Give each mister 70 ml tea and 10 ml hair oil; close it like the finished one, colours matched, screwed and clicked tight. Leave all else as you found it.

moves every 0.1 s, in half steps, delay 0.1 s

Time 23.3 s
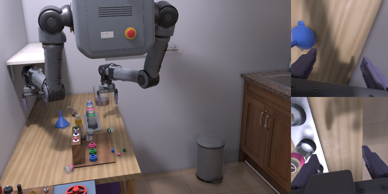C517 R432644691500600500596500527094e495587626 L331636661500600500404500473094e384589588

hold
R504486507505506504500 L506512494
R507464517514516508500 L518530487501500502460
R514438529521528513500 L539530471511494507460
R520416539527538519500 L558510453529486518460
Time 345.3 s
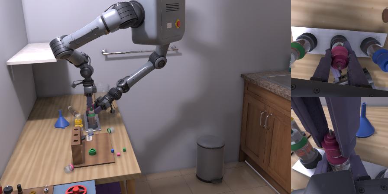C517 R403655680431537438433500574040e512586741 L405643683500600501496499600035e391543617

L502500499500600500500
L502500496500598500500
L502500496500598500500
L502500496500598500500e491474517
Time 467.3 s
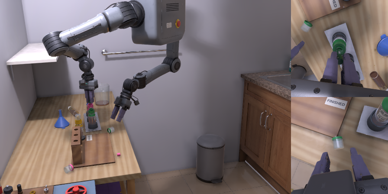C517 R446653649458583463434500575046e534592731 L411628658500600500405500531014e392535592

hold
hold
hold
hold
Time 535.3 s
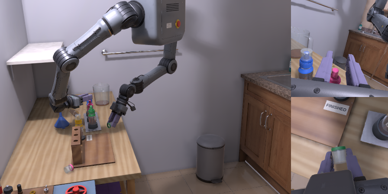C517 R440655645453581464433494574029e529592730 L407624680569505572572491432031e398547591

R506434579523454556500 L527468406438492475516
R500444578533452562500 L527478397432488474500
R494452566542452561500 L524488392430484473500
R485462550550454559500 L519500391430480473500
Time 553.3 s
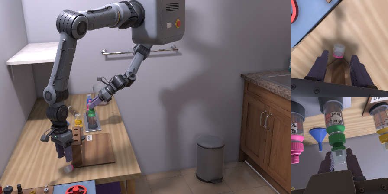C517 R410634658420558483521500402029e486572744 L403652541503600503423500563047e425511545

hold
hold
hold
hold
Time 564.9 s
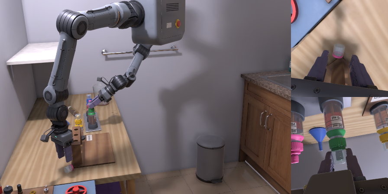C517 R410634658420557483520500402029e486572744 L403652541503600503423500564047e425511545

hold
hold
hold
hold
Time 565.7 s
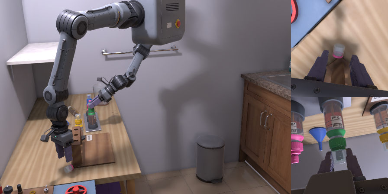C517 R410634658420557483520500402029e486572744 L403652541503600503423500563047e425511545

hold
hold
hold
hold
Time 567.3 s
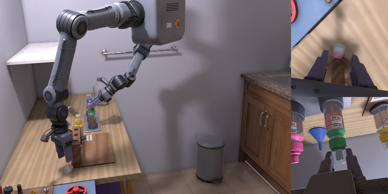C517 R410634658420557483520500402029e486572744 L403652541503600503423500563047e425511545

hold
hold
hold
hold
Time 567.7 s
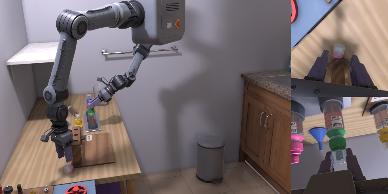C517 R410634658420557483520500402029e486572744 L403652541503600503423500563047e425511545

hold
hold
hold
hold
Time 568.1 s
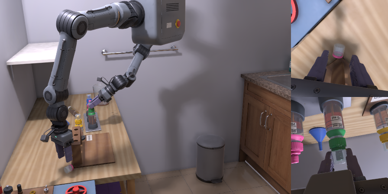C517 R410634658420557483520500402029e486572744 L403652541503600503423500563047e425511545

hold
hold
hold
hold
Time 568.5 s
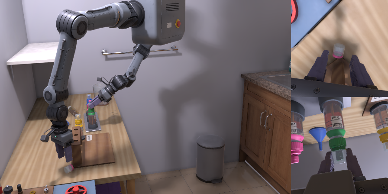C517 R410634658420557483520500402029e486572744 L403652541503600503423500563047e425511545

hold
hold
hold
hold
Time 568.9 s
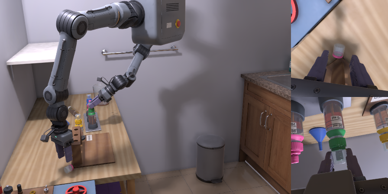C517 R410634658420557483520500402029e486572744 L403652541503600503423500563047e425511545

hold
hold
hold
hold
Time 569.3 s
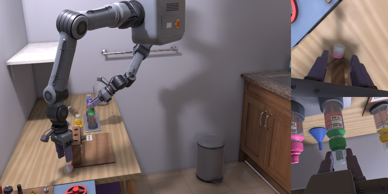C517 R410634658420557483520500402029e486572744 L403652541503600503423500563047e425511545

hold
hold
hold
hold
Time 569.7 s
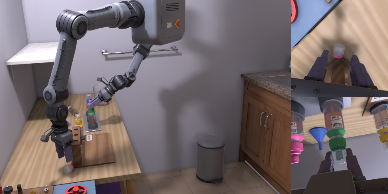C517 R410634658420557483520500402029e486572744 L403652541503600503423500563047e425511545

hold
hold
hold
hold
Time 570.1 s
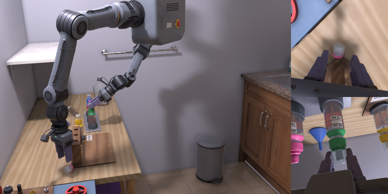C517 R410634658420557483520500402029e486572744 L403652541503600503423500563047e425511545

hold
hold
hold
hold
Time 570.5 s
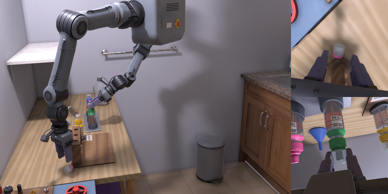C517 R410634658420557483520500402029e486572744 L403652541503600503423500564047e425511545

hold
hold
hold
hold
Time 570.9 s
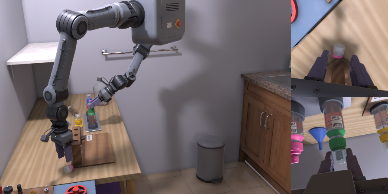C517 R410634658420557483520500402029e486572744 L403652541503600503423500563047e425511545

hold
hold
hold
hold
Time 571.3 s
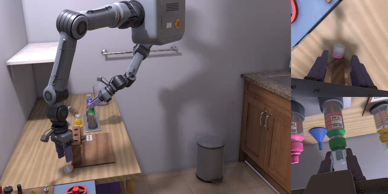C517 R410634658420557483520500402029e486572744 L403652541503600503423500563047e425511545

hold
hold
hold
hold
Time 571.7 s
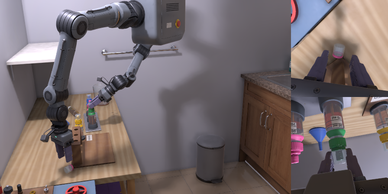C517 R410634658420557483520500402029e486572744 L403652541503600503423500564047e425511545

hold
hold
hold
hold
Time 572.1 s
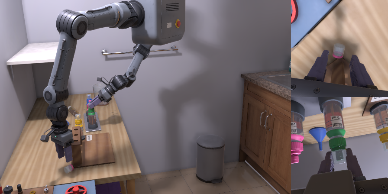C517 R410634658420557483520500402029e486572744 L403652541503600503423500563047e425511545

R503508501
R503516501499500498515
hold
R502504499
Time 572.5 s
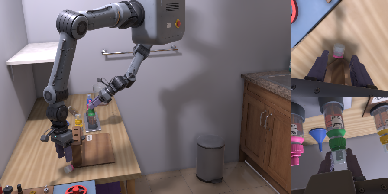C517 R410636658420557483520500402029e486572744 L403652541503600503423500563047e425511545

hold
hold
hold
hold
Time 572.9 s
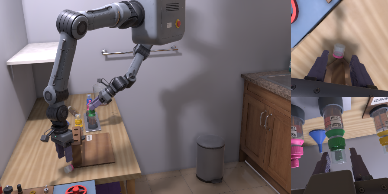C517 R410636658420558483521500402044e486572743 L403652541503600503423500563047e425511545

hold
hold
hold
hold
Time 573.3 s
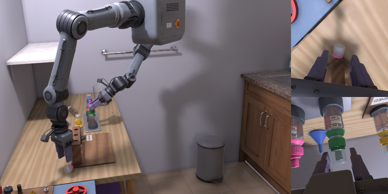C517 R410636658420558483520500402044e486572743 L403652541503600503423500563047e425511545

hold
hold
hold
hold
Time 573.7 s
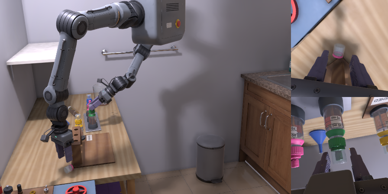C517 R410636658420558483520500402044e486572743 L403652541503600503423500564047e425511545

R500480500
R500458500
R504442502
R514440504 L500502500
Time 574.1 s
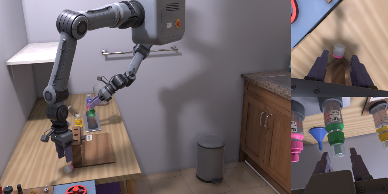C517 R410632658420558483520500402044e485571745 L403652541503600503423500563047e425511545

R541454516 L499510498507500496500
R570474527 L499520498515500489500
R586488534e491476533 L499530498521502484500
R591492536e489478520 L499534498520502482500
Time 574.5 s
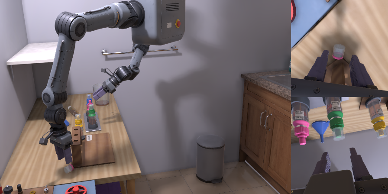C517 R422621662420558483521500402044e484565754 L403656540508599510423500564047e420516548

R591494536e506498510 L502538503514502488500e478554526
R586494534e533526506 L506540506e493548516
R569498528e549538505 L512542505
R547500517e546534504 L507536508
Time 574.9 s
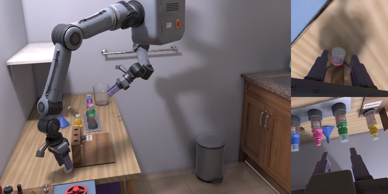C517 R439619669420558483521499402044e486566756 L403663541516597518424500565047e417525552

R521498509e528520500 L499520503500500500500
Re511508499
hold
L500500500500500500460
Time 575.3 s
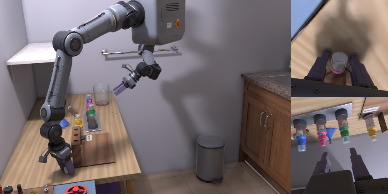C517 R445619671420558483521500402044e493571757 L404668542516597519424500564047e416530554

L500500500500500500460
L500500500500500500460
hold
L500500500500500500468
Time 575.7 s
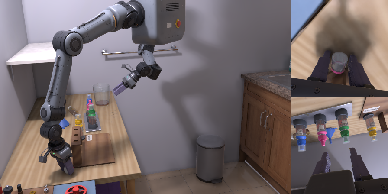C517 R445619671420558483520500402044e493571757 L404668542516597519424500564032e416530554

hold
hold
hold
hold
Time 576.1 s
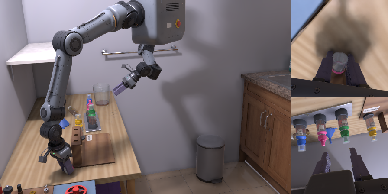C517 R445619671420558483520500402044e493571757 L404668542516597519424500564029e416530554

hold
hold
hold
hold
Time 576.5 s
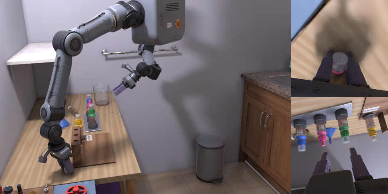C517 R445619671420558483520500402044e493571757 L404668542516597519424500564029e416530554

hold
hold
hold
hold
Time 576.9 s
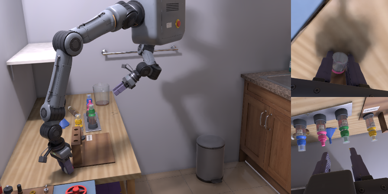C517 R445619671420558483520500402044e493571757 L404668542516597519424500564029e416530554

hold
hold
hold
hold
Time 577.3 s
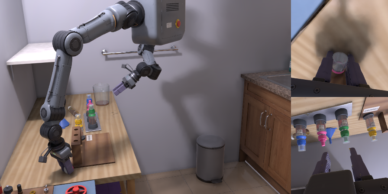C517 R445619671420558483520500402044e493571757 L404668542516597519424500564029e416530554

hold
hold
hold
L500476500
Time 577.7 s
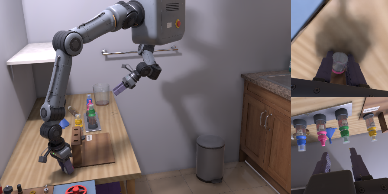C517 R445619671420558483520500402044e493571757 L404668542516597519424500564029e416530554

L498452501
L496432500
L494426510501504502500
L477438536505522504500
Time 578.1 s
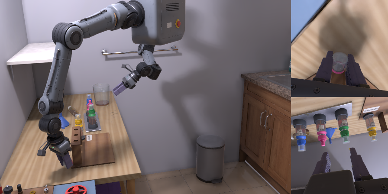C517 R445619671420558483520500402044e493571757 L403656542515597518424500565029e420516548

L458458563508542507500
R499500503 L446474583510554510500
L445482586511556512500
L449486589511556512500
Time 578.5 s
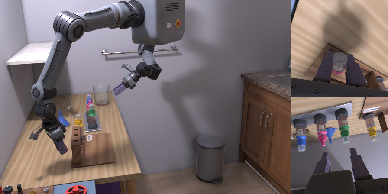C517 R445619671420558483520500402044e493571757 L394648556515597519449491586029e420513548

L452486594514558513500
L461484598522564510500
L470482602530568508500
L479482604534568511500
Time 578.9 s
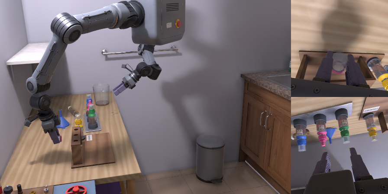C517 R445619671420558483520500402044e493571757 L384644577517595526494475597029e416516551

L483482608537566513500
L489480607537564513500
L491478606538564518500
L496480606540564519500
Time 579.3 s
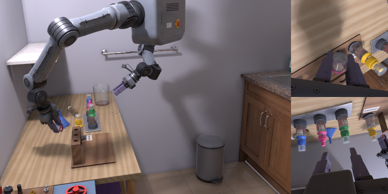C517 R445619671420558483520500402044e493571757 L381640601525588541544453576029e411520557

L501480607543562519500
L506478607547560517500e465516540
L509476605547558515500
L512476606550556515500
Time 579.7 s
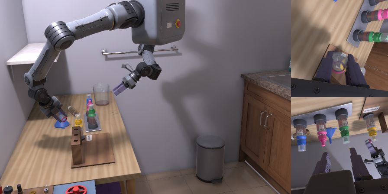C517 R445619671420558483520500402044e493571757 L382635625536576554577443529029e403524565

L521478606553552516500
L526478603556548519500
L528476602557546520500
L534476600554540518500
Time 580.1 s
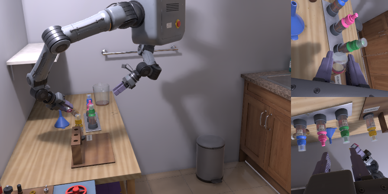C517 R445619671420558483520500402044e493571757 L386630645549559564585451480029e399529574

L541478596549532514500
L551480590545526511500
L556478588542524509500
L556478586540522510500
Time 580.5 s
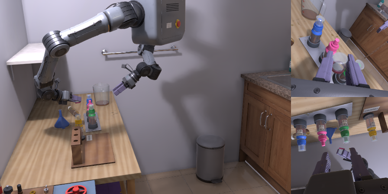C517 R445619671420558483520500402044e493571757 L396625669562538568578479441029e395536586

L553482581539520508500
L538500554528514505500
L520518528515506503500
L508516509
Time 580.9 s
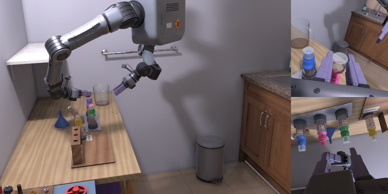C517 R445619672420558483520500402044e493571757 L406623684570524567570499428029e394542595

hold
hold
hold
hold
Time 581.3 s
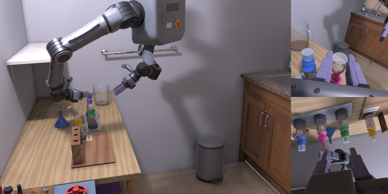C517 R445619671420558483520500402044e493571757 L407624685570524568570500428029e395543595

hold
hold
hold
hold
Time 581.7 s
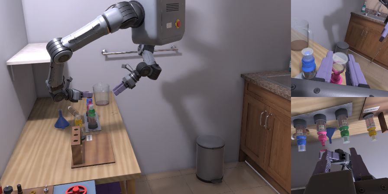C517 R445619671420558483520500402044e493571757 L407624685570524568570500428029e395543595

hold
hold
hold
hold
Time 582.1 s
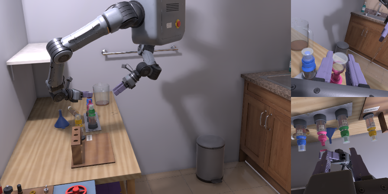C517 R445619671420558483520500402044e493571757 L407624685570524568570500428029e395543595

hold
hold
hold
hold
